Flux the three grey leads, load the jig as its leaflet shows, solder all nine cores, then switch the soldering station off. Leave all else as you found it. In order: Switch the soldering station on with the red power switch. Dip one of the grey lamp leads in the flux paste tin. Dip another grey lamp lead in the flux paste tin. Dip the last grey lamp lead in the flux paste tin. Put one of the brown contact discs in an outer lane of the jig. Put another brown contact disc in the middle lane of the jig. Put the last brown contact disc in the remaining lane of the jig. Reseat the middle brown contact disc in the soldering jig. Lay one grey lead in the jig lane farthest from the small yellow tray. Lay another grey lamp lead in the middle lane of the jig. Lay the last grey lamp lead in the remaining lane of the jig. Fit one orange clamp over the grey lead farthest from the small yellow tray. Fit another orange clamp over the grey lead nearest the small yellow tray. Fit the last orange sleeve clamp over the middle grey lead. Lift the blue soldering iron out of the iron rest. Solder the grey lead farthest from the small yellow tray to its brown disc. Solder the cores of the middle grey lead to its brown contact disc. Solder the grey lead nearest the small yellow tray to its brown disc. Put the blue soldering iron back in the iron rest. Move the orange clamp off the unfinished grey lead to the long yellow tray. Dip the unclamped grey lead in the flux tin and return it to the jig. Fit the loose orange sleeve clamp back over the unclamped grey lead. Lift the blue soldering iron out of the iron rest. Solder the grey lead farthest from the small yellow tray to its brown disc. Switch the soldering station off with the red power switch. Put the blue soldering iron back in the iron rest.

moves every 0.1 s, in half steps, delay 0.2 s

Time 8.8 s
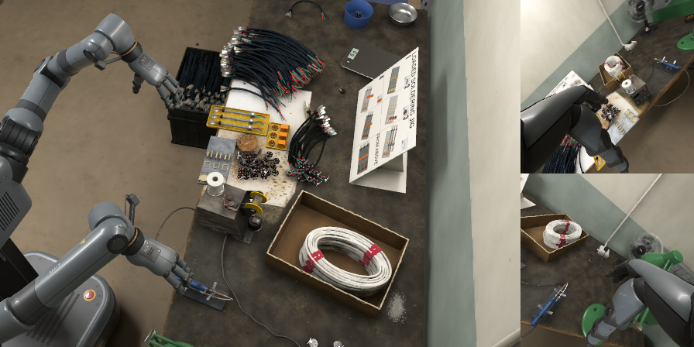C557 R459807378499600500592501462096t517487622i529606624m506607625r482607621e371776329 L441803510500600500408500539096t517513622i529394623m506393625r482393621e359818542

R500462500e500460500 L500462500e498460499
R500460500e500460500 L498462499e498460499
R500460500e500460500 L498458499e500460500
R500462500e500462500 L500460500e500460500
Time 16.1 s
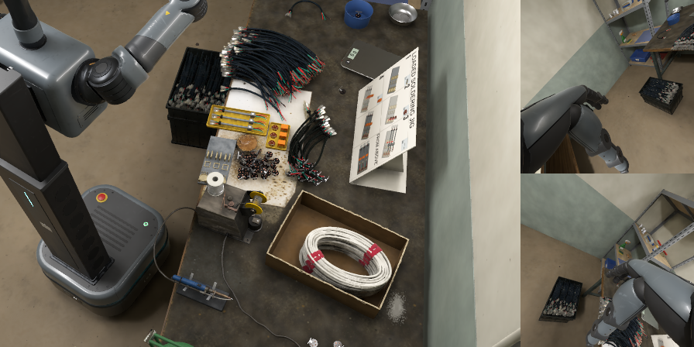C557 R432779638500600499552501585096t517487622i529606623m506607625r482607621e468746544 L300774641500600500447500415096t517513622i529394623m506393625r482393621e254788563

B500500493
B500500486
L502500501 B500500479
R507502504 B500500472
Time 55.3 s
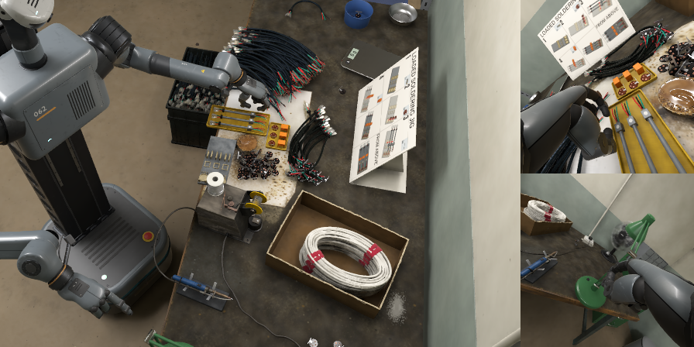C557 R420843368523597487585474454000t535577594i530610620m506540564r487537560e300810400 L516882565500600500400500504010t517472608i526435609m506456575r487460566e403833580

L499518498500494500500
L499534496500488500500
L499534496
L501526498
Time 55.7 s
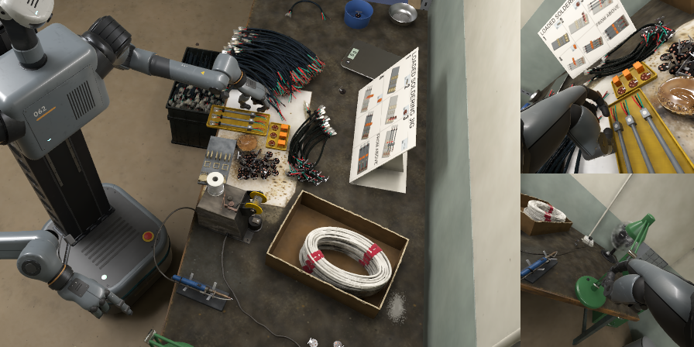C557 R420843368523597487585474454000t535577594i530610620m506540564r487537560e300810400 L516886565500600500400500499010t517472608i526435609m506456575r487460566e403835577

hold
L500504500
hold
hold
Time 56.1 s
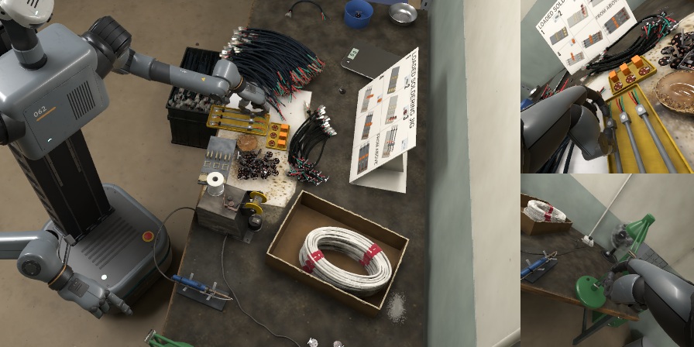C557 R420843368523597487585474454000t535577594i530610620m506540564r487537560e300810400 L516889565500600500400500498010t517472608i526435609m506456575r487460566e403836576

Lt500496500i499506500
hold
Li500506500
Li499506500
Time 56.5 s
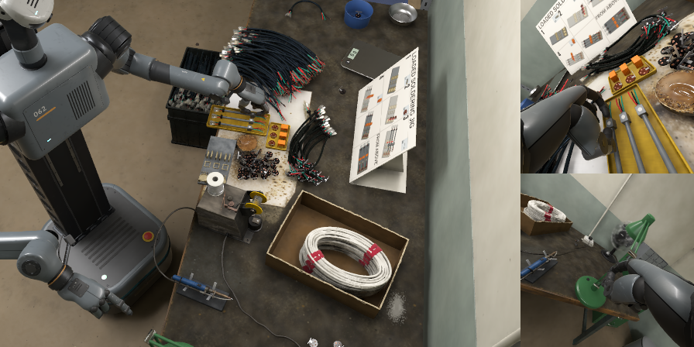C557 R420843368523597487585474454000t535577594i530610620m506540564r487537560e300810400 L516889565500600500400500498007t517470608i525438610m506456575r487460566e403836576

Lt500501500i499506500
Lt501501499i500502498
Lt501498498i500502497m500500498r500500499
Lt501497498m500500497r500500497
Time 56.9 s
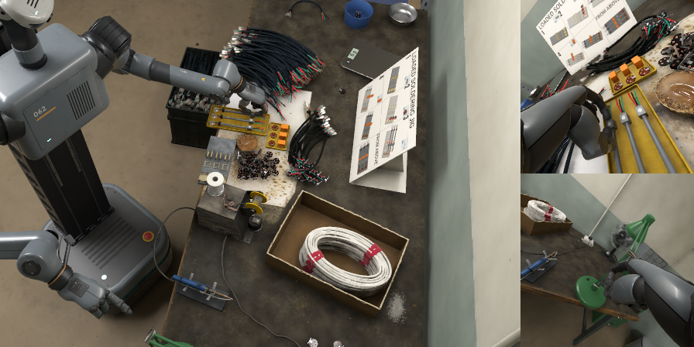C557 R420843368523597487585474454000t535577594i530610620m506540564r487537560e300810400 L516889565500600500400500498004t517470608i525443610m506456575r487460566e403836576

L500492500501500502500t501495499i500504499m500500497
L502474501501500509500m500500497r500500497
L496462486502500513500m500500497r500500497
L481462461501500517500t501494498i500505498m500500497
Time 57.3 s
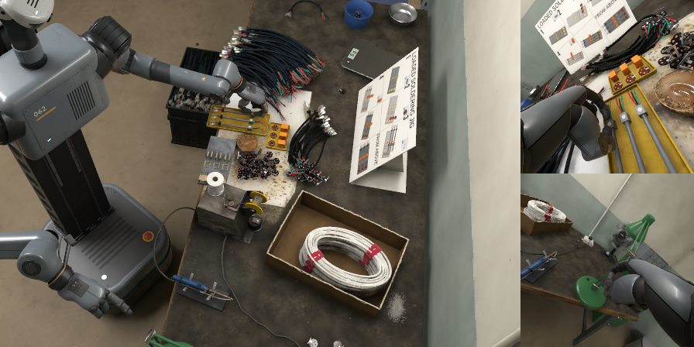C557 R420843368523597487585474454000t535577594i530610620m506540564r487537560e300811400 L516887565497600501400497498003t517469608i525443609m506456571r487460563e404835577

L464472435502500515500i500506497m500500497r500499498
L451486420t501493497i500507496m500500497r500499498
L445500412
L445504412t501492497m500500497r500499497
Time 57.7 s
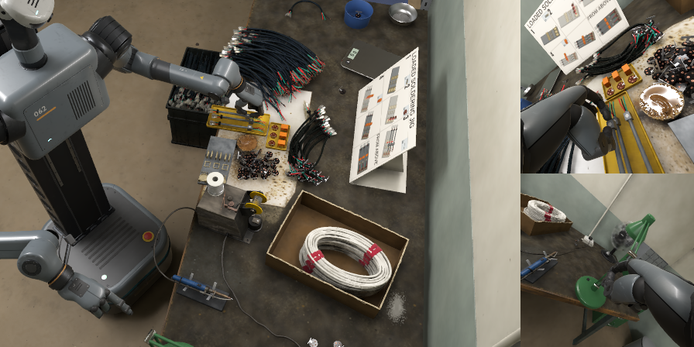C557 R420843368523597487585474454000t535577594i530610620m506540564r487537560e300810400 L508882553488599502401488498003t517469608i525443610m506456567r487459560e403836576

L452508425
L464512445e478506483
L479512466e488502492
L492508485m500499499r500499499
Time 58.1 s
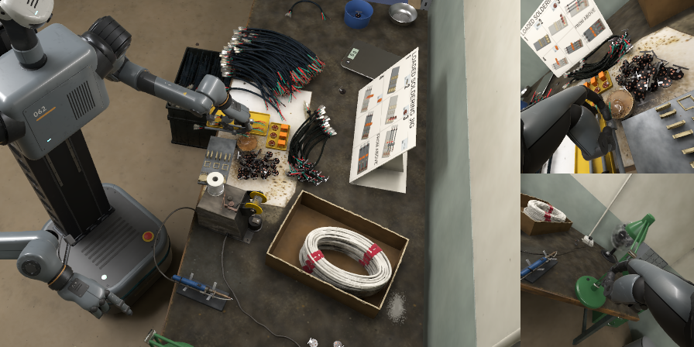C557 R420843368523597487585474454000t535577594i530610620m506540564r487537560e300810400 L499883538488599502401488498003t517469608i525443609m506456565r487458558e397838571

hold
L500500500
hold
hold
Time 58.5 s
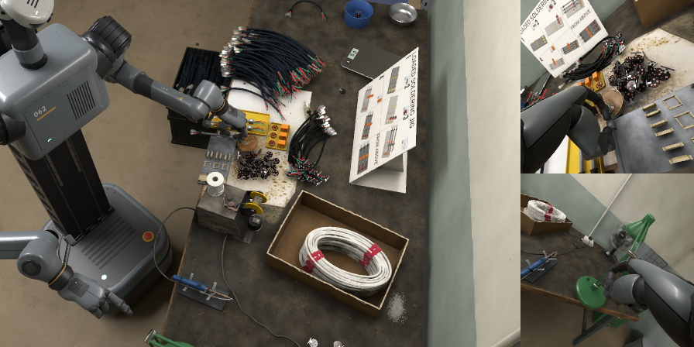C557 R420843368523597487585474454000t535577594i530610620m506540564r487537560e300810400 L497884535488599502401488498003t517469608i525443609m506455564r486457557e396838569

hold
L502504501495500503500
L501506502488500505500
L501508502486500506500
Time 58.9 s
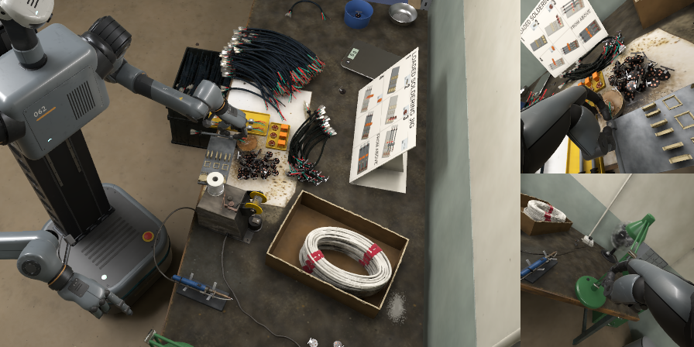C557 R420843368523597487585474454000t535577594i530610620m506540564r487537560e300811400 L497885535487599501401487498003t517469608i525443609m506455564r486457557e396838570

L499510502486500504500
L500510500491500503500
L499510502
L500506500
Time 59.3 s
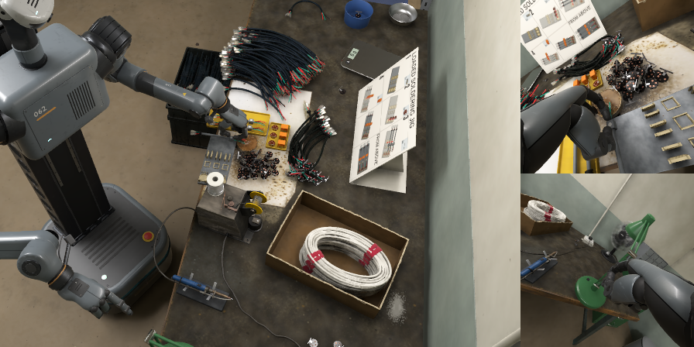C557 R420843368523597487585474454000t535577594i530610620m506540564r487537560e300811400 L497887535483598492401483500003t517469608i525443609m506455564r486457557e396838570

hold
hold
hold
hold
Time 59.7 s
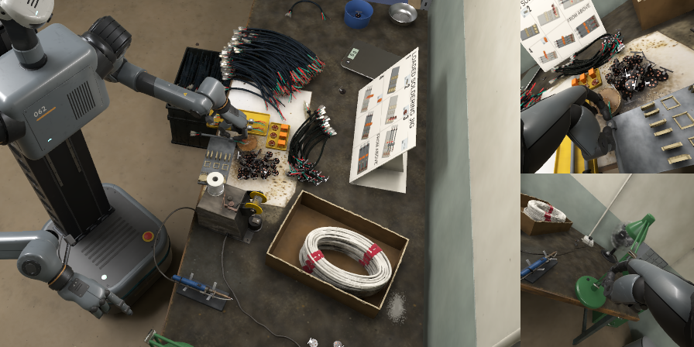C557 R420843368523597487585474454000t535577594i530610620m506540564r487537560e300811400 L497887535483598492401483500003t517469608i525443609m506455564r486457557e396838570

L505484510498500499500
L514470523
L530474547
L544486568498500499500
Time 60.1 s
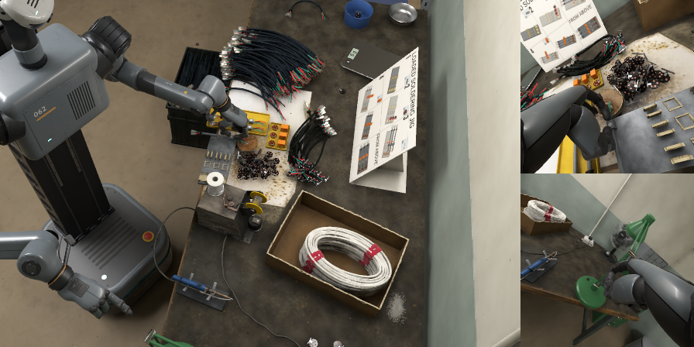C557 R420843368523597487585474454000t535577594i530610620m506540564r487537560e300811400 L498884537483598491401483500003t517469608i525443609m506455564r486457557e397838571

L549492578499500498500
L550494582499500498500
L550496582499498498500
L546502575499498498500
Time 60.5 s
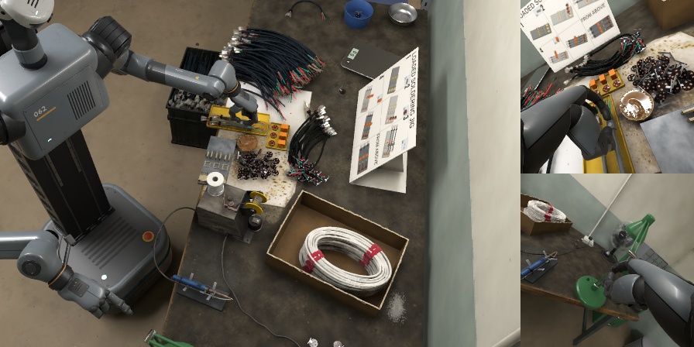C557 R420843368523597487585474454000t535577594i530610620m506540564r487537560e300811400 L508882553484598490401484500003t517469608i525443609m506455564r486457557e404835577

L532522552499500498500
L517538528
L505536510501500498500
L500524500
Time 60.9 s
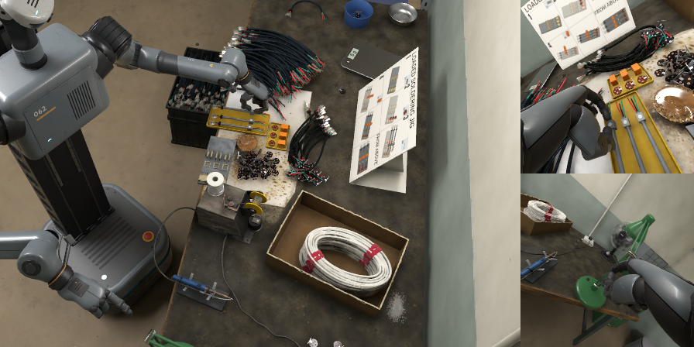C557 R420843368523597487585474454000t535577594i530610620m506540564r487537560e300810400 L516885564485598488401485500003t517469608i525443609m506455564r486457557e409834579

L499512498
L500504500
hold
hold
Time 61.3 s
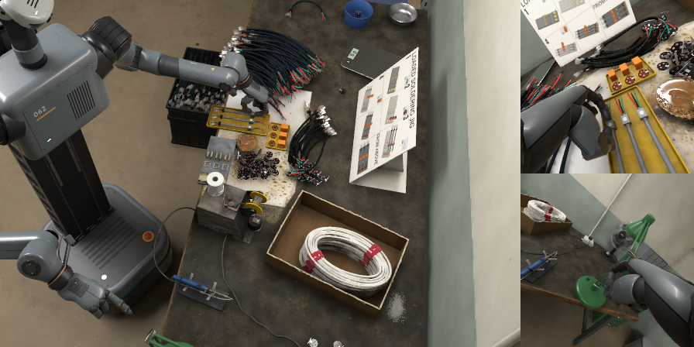C557 R420843368523597487585474454000t535577594i530610620m506540564r487537560e300810400 L516889565486598489401486500003t517469608i525444609m506455564r486457557e409835578

Lt501496498i500503499
Lt500499500i500501500
Lt500501500i500499500
Lt500502500i500498500
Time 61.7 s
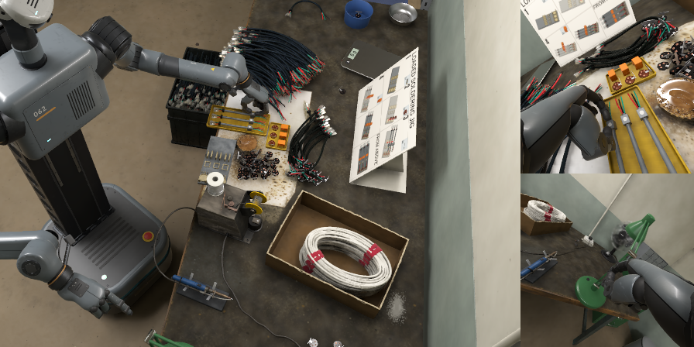C557 R420843368523597487585474454000t535577594i530610620m506540564r487537560e300811400 L516889565486598489401486500004t517470608i525444609m506455564r486457557e409835578

Lt500503500i500497500
Lt500504500i500496500
Li501493500m500501504r500501504
Lt500501500m500500506r500501505
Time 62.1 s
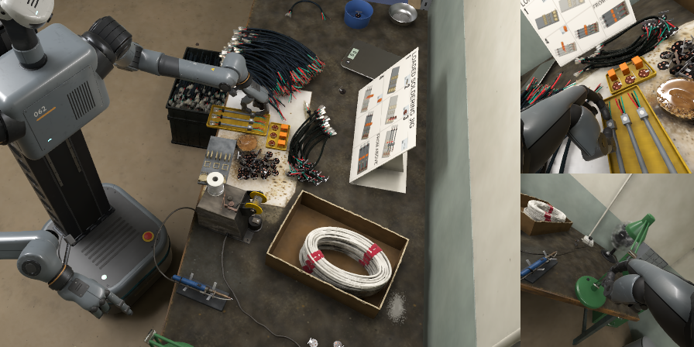C557 R420843368523597487585474454000t535577594i530610620m506540564r487537560e300811400 L516889565486598489401486500007t517472608i525441609m506455564r486457557e409835578

Lt500499500m500500506r500501505
Lt500499499i500499500m500500506r500501505
L500490500m500501505r500501505
L500472500m500501504r500501504
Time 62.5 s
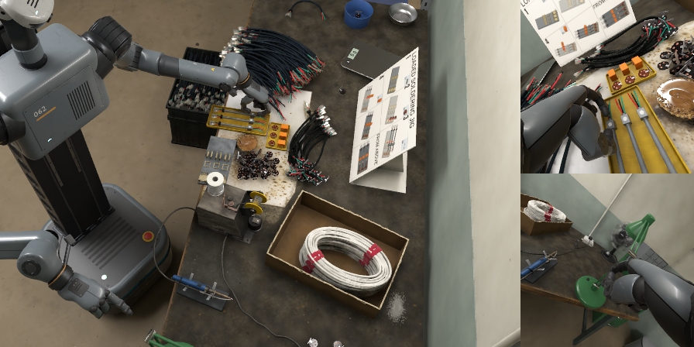C557 R420843368523597487585474454000t535577594i530610620m506540564r487537560e300811400 L516889565486598489401486500011t517473608i526435609m506456571r487459563e409835578

L499458502
L499452502m500500501
L500462500
L500482500
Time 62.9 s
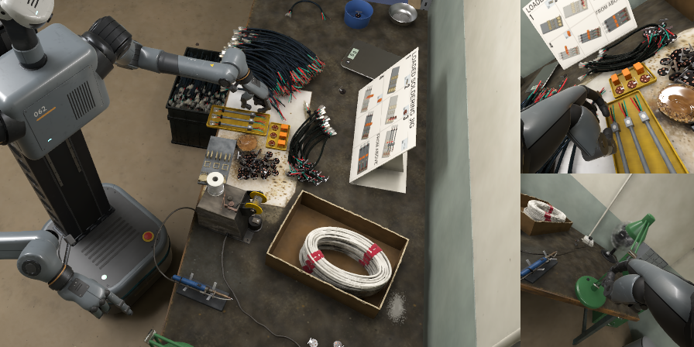C557 R420843368523597487585474454000t535577594i530610620m506540564r487537560e300811400 L516883565486598489401486500010t517473607i526435609m506457574r487460566e409834579

hold
hold
L500500500
hold
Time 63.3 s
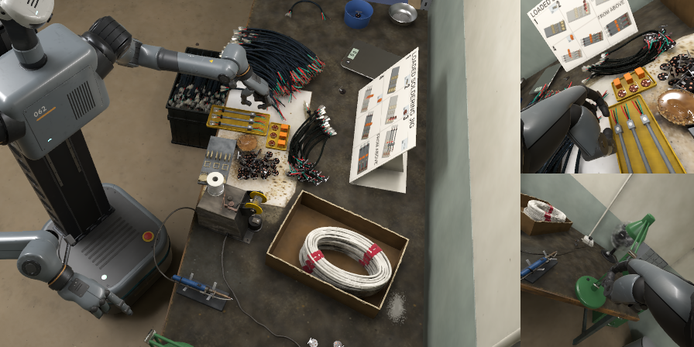C557 R420843368523597487585474454000t535577594i530610620m506540564r487537560e300811400 L516879565486598489401486500010t517473607i526435609m506456575r487460566e409833581

hold
Lt500500501i500499502
Lt500506508i501491510
Lt500520515i502476516
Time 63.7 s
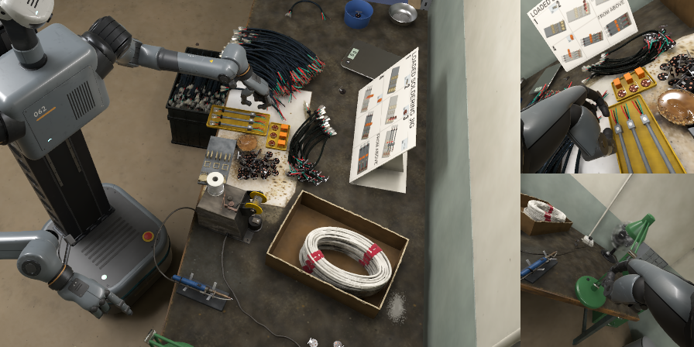C557 R420843368523597487585474454000t535577594i530610620m506540564r487537560e300811400 L516879565486598489401486500010t517473607i526435610m506456575r487460566e409833581

Lt500532514i503468512
Lt501530507i503472504
Lt500520500
Lt500510498i501493499
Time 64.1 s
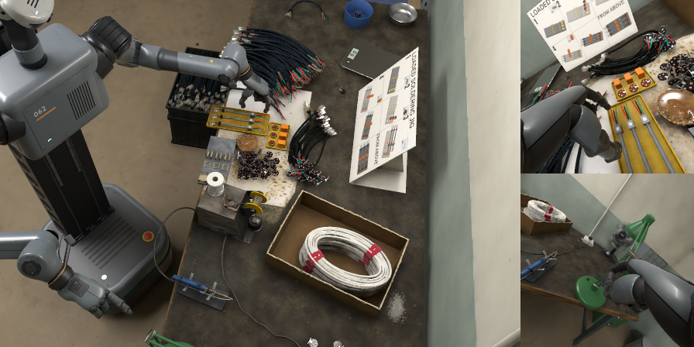C557 R420843368523597487585474454000t535577594i530610620m506540564r487537560e300811400 L516879565486598489401486500050t517498624i528405626m506456575r487460566e409833581

hold
hold
L504496495501508498500t500495501i499509501
L510492488501516498500t500489502i499512501
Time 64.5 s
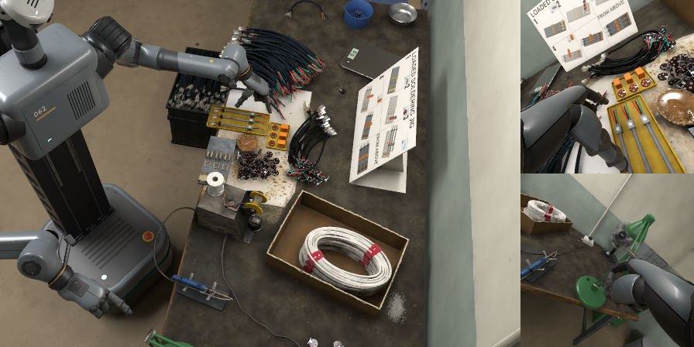C557 R420843368523597487585474454000t535577594i530610620m506540564r487537560e300811400 L516879565486598489401486500069t517512622i529396624m506456575r487460566e409833581

L516494482499526496500t500489501i499512500
L520498477500532494500t500488500i499511499
L518498474500534494500t500489500i499511500
L518498474500536494500t500488500i499513500
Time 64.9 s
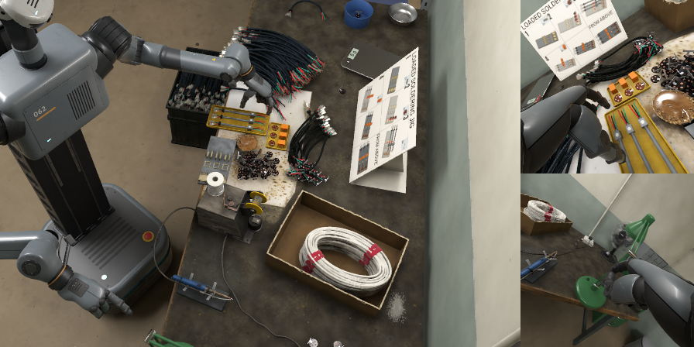C557 R420843368523597487585474454000t535577594i530610620m506540564r487537560e300811400 L519878561487599491402489517049t517499624i527411625m506456575r487460566e413831583

L520498475500536494500t500487500i499513500
L520500475500534494500t500489500i499512500
L521500473502534494500t500491500i499512500
L520500475502536494500t500493500i499511500
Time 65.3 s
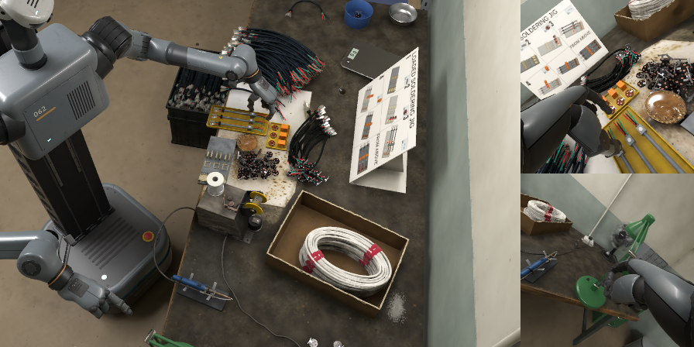C557 R420843368523597487585474454000t535577594i530610620m506540564r487537560e300811400 L523878556490599494410493542026t517485624i526427625m506456575r487460566e419829585

L520498475499536496500t500492500i499512500
L518500474499536496500t500490500i500505500
L518500474500534494500t500489500i500505500
L518500474500534494500t500499499i500503499
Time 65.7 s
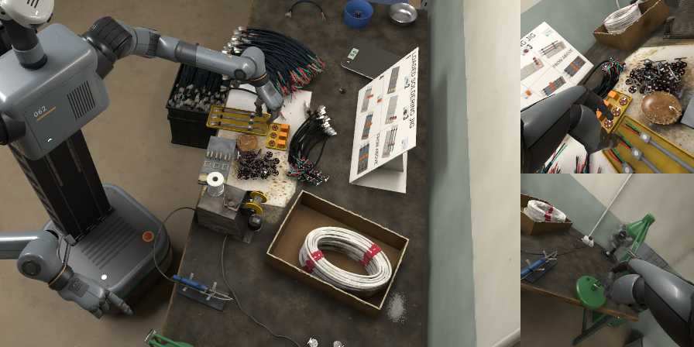C557 R420843368523597487585474454000t535577594i530610620m506540564r487537560e300811400 L528878550493600498424496565010t517475624i525440625m506456575r487460566e427826586

L518500474500536494500t500497499i499507498m500500499r500500499
L520502475500536494500t500496500i500501500m500500501r500500501
L520504475500534494500t500496501m500500501
L518508476501532496500t500496500i500497501r500500501
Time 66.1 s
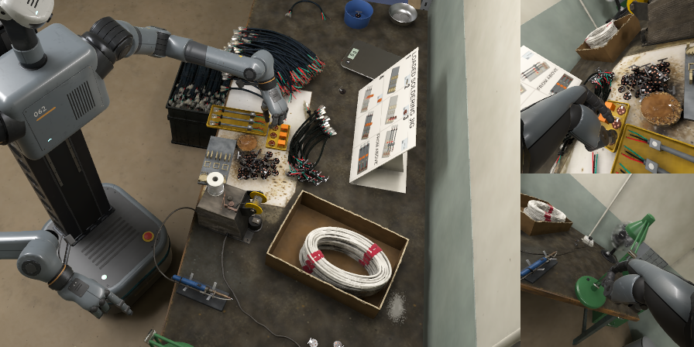C557 R420843368523597487585474454000t535577594i530610620m506540564r487537560e300811400 L531878545496600499441499580003t517470623i524445624m506456574r487460566e433825585

L514512481501526496500t500497499i500502499m500500499r500500499
L510514486501518496500t500498500i500499500r500500499
L504510493501510498500
hold
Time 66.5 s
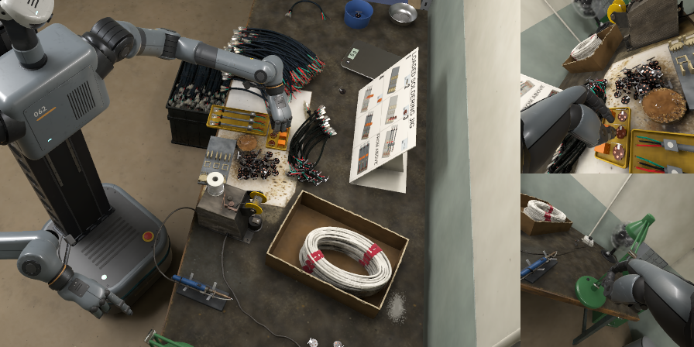C557 R420843368523597487585474454000t535577594i530610620m506540564r487537560e300811400 L535881540500600500460500592000t517465623i524444624m506456575r487460566e442824581

Lm500500501
hold
hold
L497514497500496500500
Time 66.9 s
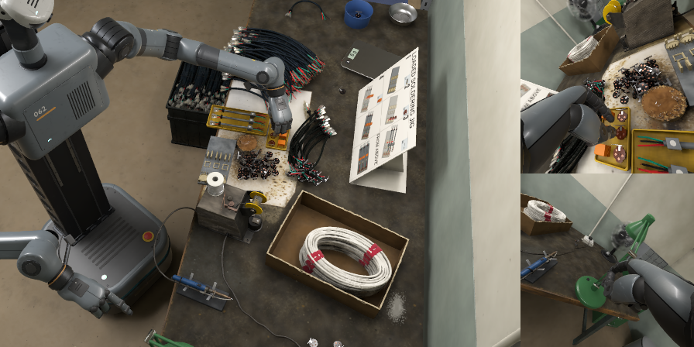C557 R420843368523597487585474454000t535577594i530610620m506540564r487537560e300811400 L535881540500600500462500592000t517465624i524442625m506456575r487460566e442824581

L494528492500492500500
L494532494
L499524498
L500516500
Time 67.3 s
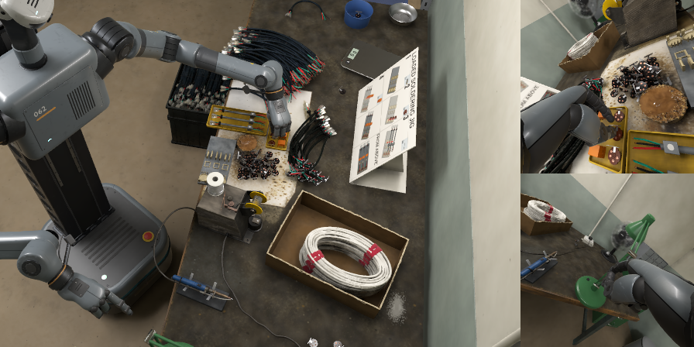C557 R420843368523597487585474454000t535577594i530610620m506540564r487537560e300811400 L534886539500600500458500591000t517465624i524442625m506456575r487460566e441826580

L500506500500498500500
hold
Lt500501500
Lt500498500i500501500
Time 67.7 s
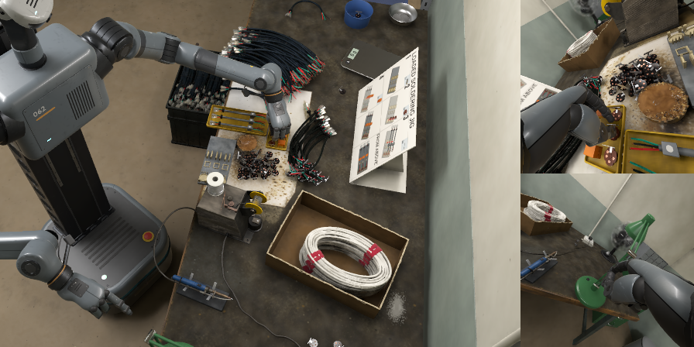C557 R420843368523597487585474454000t535577594i530610620m506540564r487537560e300810400 L534887539500600500458500591000t517465624i524442625m506456575r487460566e441826579

Lt500495500i500504500
L499504502i500504500
Lt500495500i499505500
Lt500496500i499505500
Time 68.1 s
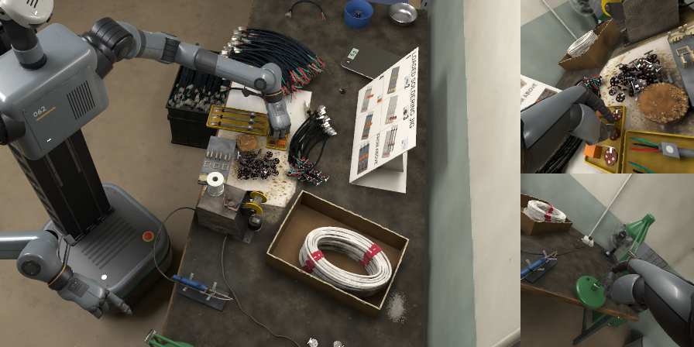C557 R420843368523597487585474454000t535577594i530610620m506540564r487537560e300811400 L534887539500600500458500591000t517462624i524445625m506456575r487460566e441826580

Lt501497499i500503499m500500499
Lt501493497i500506497m500500497r500500498
Lt501490496i499509495r500500497
Lm500500497r500500497
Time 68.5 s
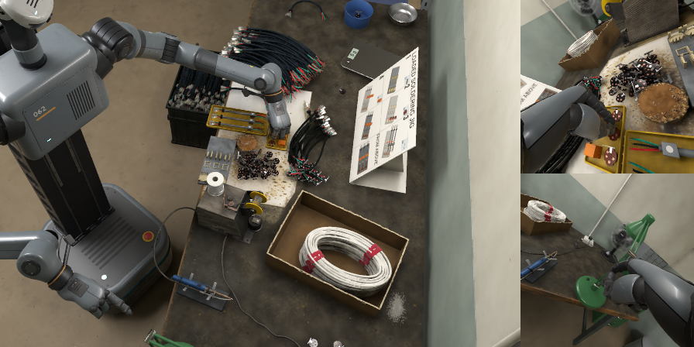C557 R420843368523597487585474454000t535577594i530610620m506540564r487537560e300811400 L534887539500600500458500591000t517460624i524447625m506456575r487460566e441826580

Lt502490497i499509496m500500497r500500497
L500500500m500500497r500500497
L500486500m500500497r500500497
L500464500
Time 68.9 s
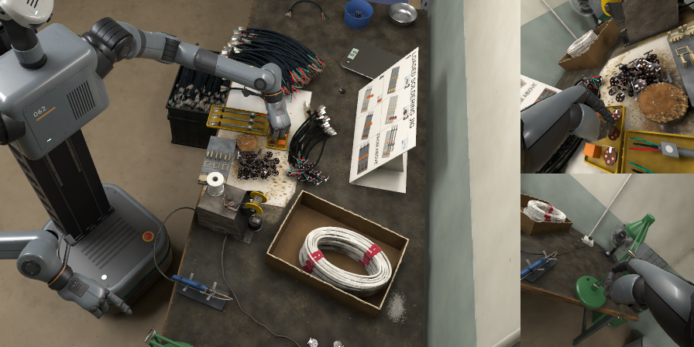C557 R420843368523597487585474454000t535577594i530610620m506540564r487537560e300811400 L534887539500600500458500591000t516458623i524447624m506456570r487460562e441826580

L481448486m500500497r500499497
L457444468
L435462451m500500497r500499498
L426482442
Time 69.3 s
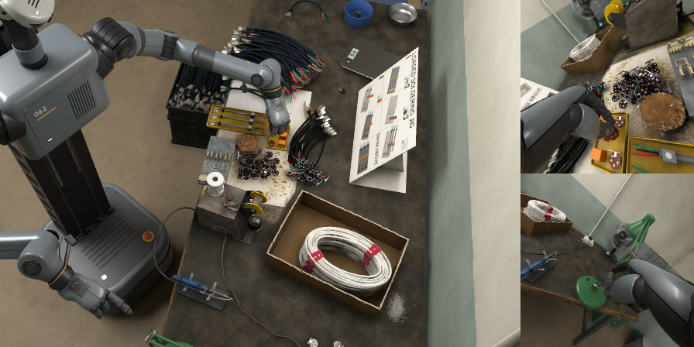C557 R420843368523597487585474454000t535577594i530610620m506540564r487537560e300811400 L530878536500600500458500591000t516458623i524447624m506456567r487459558e437825583

L421496436t503491497m500499498r500499499
L419500436498502501500
L419500436
L419500436
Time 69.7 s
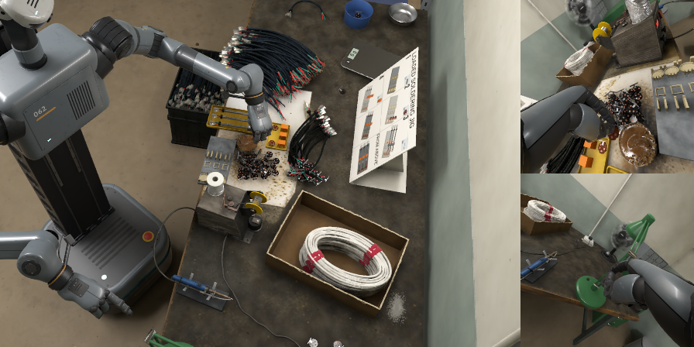C557 R420843368523597487585474454000t535577594i530610620m506540564r487537560e300810400 L515875525500600500458500591000t516458623i524447624m506456565r487458557e429826586

L419500436
L419500436
L421498436
L421500436
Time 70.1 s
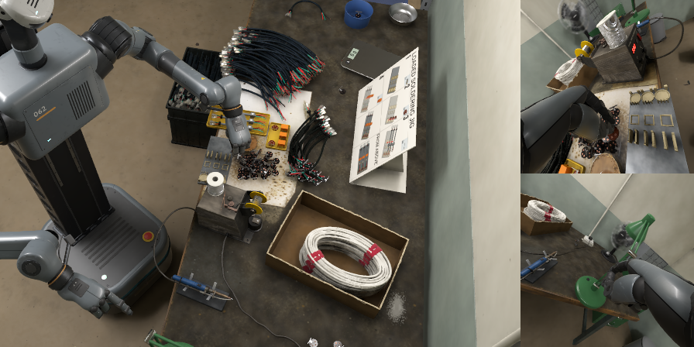C557 R420843368523597487585474454000t535577594i530610620m506540564r487537560e300810400 L495876509500600500458500591000t516458623i524447624m506455564r486458557e416829585

L421506436500502500500
L424512439e460520475
L443522453
L466532473
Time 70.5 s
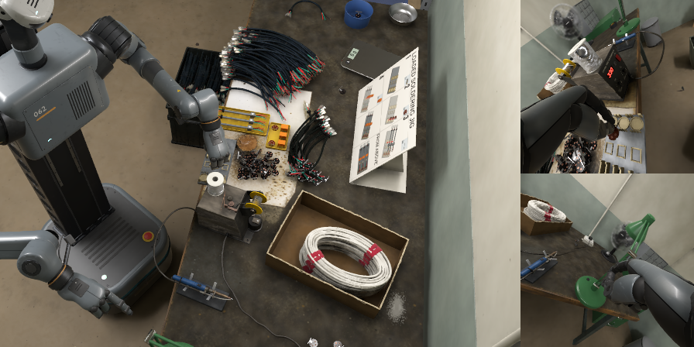C557 R420843368523597487585474454000t535577594i530610620m506540564r487537560e300811400 L478877496500600500459500591000t516458623i524447624m506455564r486458557e408832582

L486528490
hold
hold
Lt504491497m500500499
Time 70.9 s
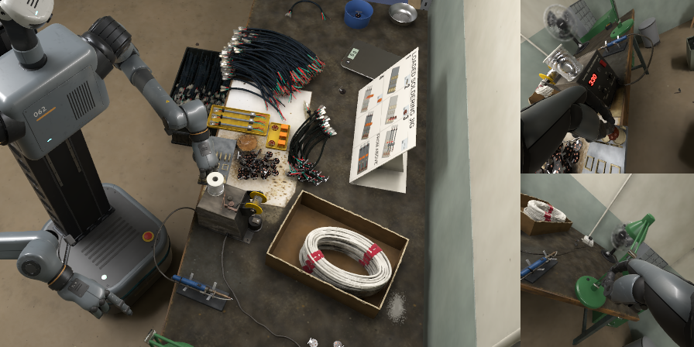C557 R420843368523597487585474454000t535577594i530610620m506540564r487537560e300811400 L474882493500600500459500591000t516458623i524447624m506455564r486458557e405834580

L500500500
hold
hold
L499506504500496500500
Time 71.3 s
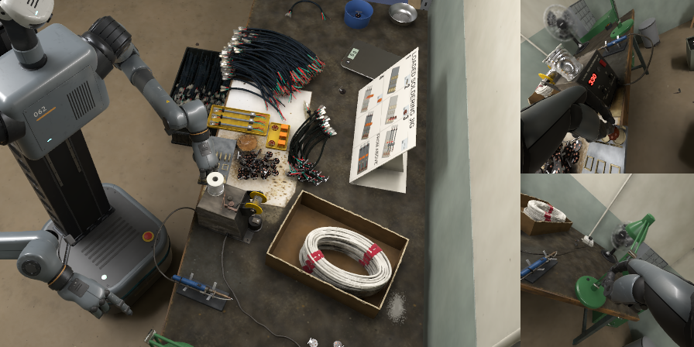C557 R420843368523597487585474454000t535577594i530610620m506540564r487537560e300811400 L474882493500600500459500591000t516458623i524447624m506455563r486458557e405834580

L496512505500492500500
L496516505500492500500
L498518501
L500516500
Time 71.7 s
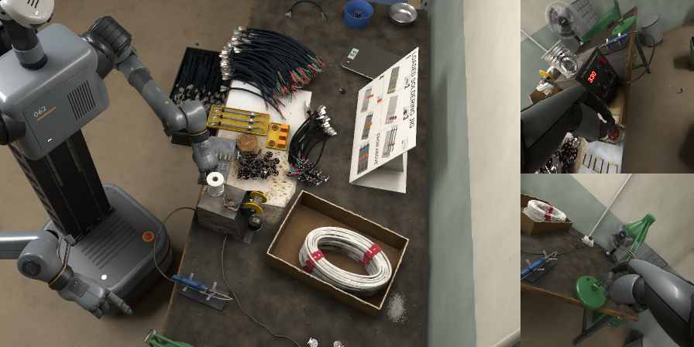C557 R420843368523597487585474454000t535577594i530610620m506540564r487537560e300811400 L473884493500600500455500590000t516458623i524447624m506455563r486458557e402834579

L501512498
hold
L499504498
hold
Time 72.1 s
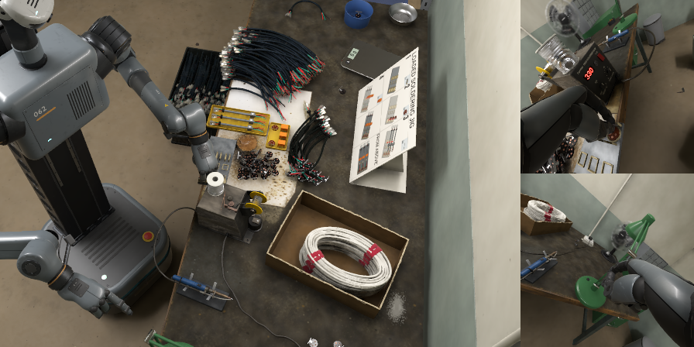C557 R420843368523597487585474454000t535577594i530610620m506540564r487537560e300811400 L474886493500600500455500589000t516458623i524447624m506455563r486458557e402834578

L498504499
hold
hold
L500500500
hold
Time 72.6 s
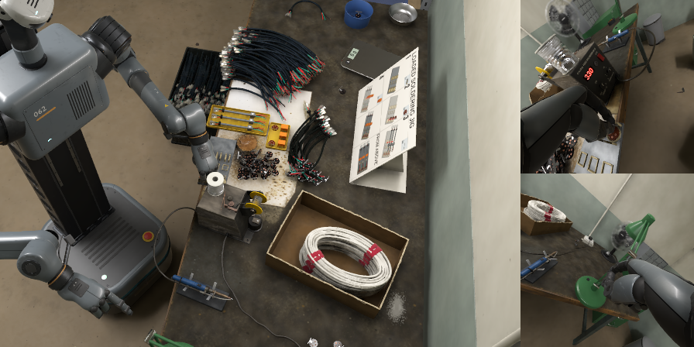C557 R420843368523597487585474454000t535577594i530610620m506540564r487537560e300811400 L474886493500600500455500589000t516458623i524447624m506455563r486458557e402834578

hold
hold
Lt503495498i500506498
Lt501499500i500501500
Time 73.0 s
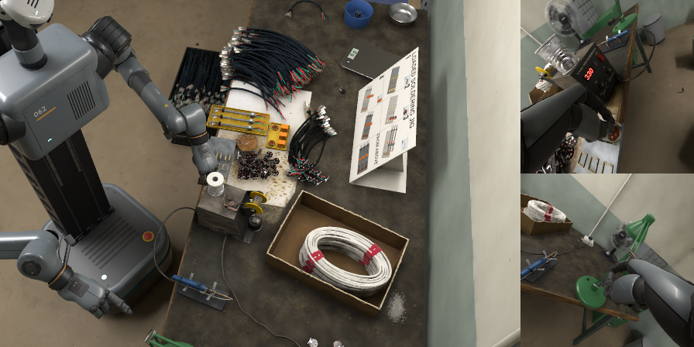C557 R420843368523597487585474454000t535577594i530610620m506540564r487537560e300811400 L474886493500600500455500589000t516458623i524447624m506455563r486458557e402834578

Lt500501500i500499500
Lt500502500i500499500
Lt500502500i500498500
Lt500503500i500498500
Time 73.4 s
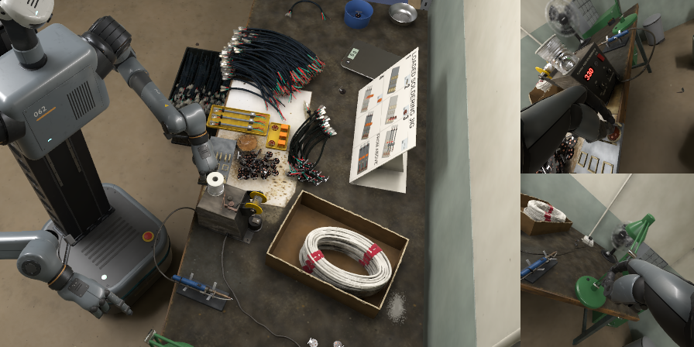C557 R420843368523597487585474454000t535577594i530610620m506540564r487537560e300811400 L474886493500600500455500589000t516459623i524445625m506455563r486458557e402834578

Lt500503500i500497499
Lt500503500
Lt501503500i500497500
Li500499500
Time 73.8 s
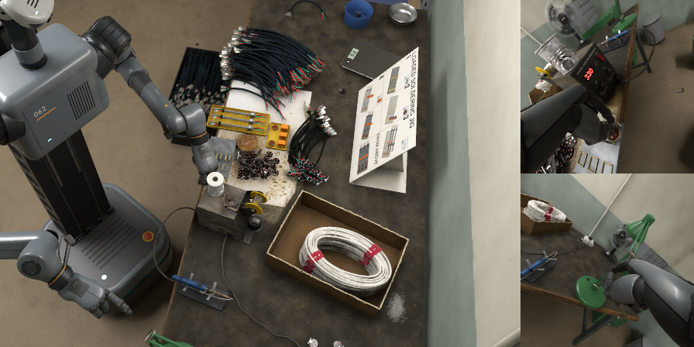C557 R420843368523597487585474454000t535577594i530610620m506540564r487537560e300811400 L474886493500600500455500589000t516461623i524443624m506455563r486458557e402834578

L500494500
L501478502i500501500
L511464512t500502501m500501502r500501502
L536462534500502500500m500500506r500501505
L560472556i500500501m500499507r500501505
